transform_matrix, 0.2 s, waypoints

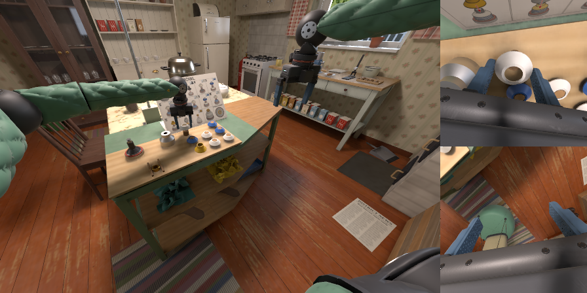R 602 -399 1054, 0 0 -100, 0 -100 0, 110. L 872 10 850, 0 0 -100, 0 -100 0, 59. Camera 141 -22 1260, 77 -18 -62, -23 -97 0
right matrix: 1.000 0.000 -0.002 0.602 0.000 -1.000 0.002 -0.399 -0.002 -0.002 -1.000 1.054; gripper: 0.110
left matrix: 1.000 0.000 0.003 0.872 0.000 -1.000 0.003 0.010 0.003 -0.003 -1.000 0.850; gripper: 0.059

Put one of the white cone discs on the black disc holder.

right matrix: 1.000 0.001 -0.002 0.602 0.001 -1.000 0.002 -0.399 -0.002 -0.002 -1.000 1.054
left matrix: 1.000 0.000 0.000 0.861 0.000 -1.000 0.002 0.033 0.000 -0.002 -1.000 0.894; gripper: 0.053
